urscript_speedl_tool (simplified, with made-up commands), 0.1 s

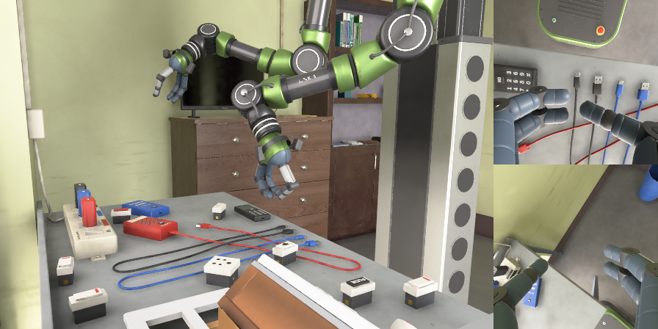R -263 -28 1267, -50 86 6, 39 16 91, 67, tips 0 -43 145, 12 41 146, -12 41 146. L 71 216 852, 12 99 7, 51 0 -86, 10, tips 0 13 125, 12 -15 128, -12 -14 128. Base. Camera 1003, 0 16 99, 100 0 0

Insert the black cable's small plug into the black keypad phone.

right: speedl(in_tool([0.000, 0.000, 0.000, 0.00, 0.00, 0.00]), a=5)
right: rq_move(120)
right: set_thumb([0.000, 0.000, 0.000])
right: set_index([0.000, 0.000, 0.000])
right: set_middle([0.000, 0.000, 0.000])
left: speedl(in_tool([-0.003, 0.000, 0.019, 0.00, 0.00, 0.00]), a=5)
left: rq_move(211)
left: set_thumb([0.000, 0.000, 0.000])
left: set_index([0.000, 0.000, 0.000])
left: set_middle([0.000, 0.000, 0.000])
set_base([0.000, 0.000, 0.00])
